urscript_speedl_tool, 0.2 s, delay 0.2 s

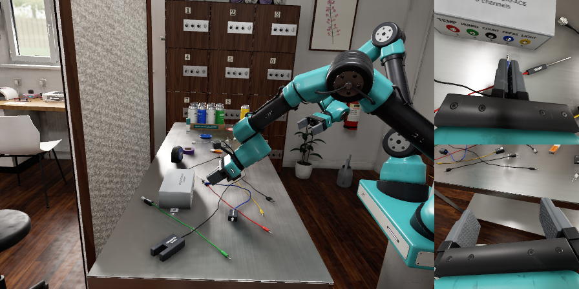R 438 317 1336, -86 38 -35, -38 -1 93, 94. L 0 425 949, -77 64 0, 0 -1 100, 4. Camera 479, 1 30 95, 100 -4 0

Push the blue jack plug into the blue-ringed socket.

speedl(in_tool([0.000, 0.000, 0.000, 0.00, 0.00, 0.00]), a=5) # right
rq_move(0) # right
speedl(in_tool([0.000, 0.000, 0.000, 0.00, 0.00, 0.00]), a=5) # left
rq_move(254) # left
